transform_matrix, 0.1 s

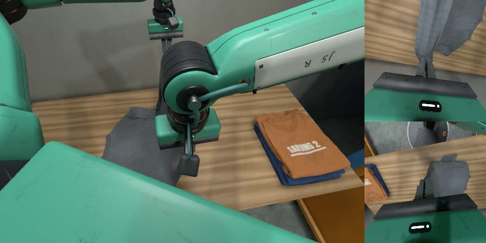R 274 71 1179, -4 -3 -100, -50 86 0, 3. L 622 268 1176, -5 -2 -100, -50 87 1, 4. Base. Head 20 54. Camera 124 27 1524, 54 20 -82, 34 -94 0
right matrix: -0.864 -0.502 -0.044 0.274 -0.502 0.865 -0.028 0.071 0.052 -0.002 -0.999 1.179; gripper: 0.003
left matrix: -0.864 -0.501 -0.050 0.622 -0.501 0.865 -0.023 0.268 0.055 0.005 -0.998 1.176; gripper: 0.004
base: 0.000 0.000 0.000
head: 0.351 0.949

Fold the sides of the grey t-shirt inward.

right matrix: -0.863 -0.503 -0.045 0.274 -0.502 0.864 -0.028 0.070 0.053 -0.002 -0.999 1.178; gripper: 0.006
left matrix: -0.865 -0.500 -0.050 0.622 -0.500 0.866 -0.021 0.268 0.054 0.006 -0.999 1.176; gripper: 0.000
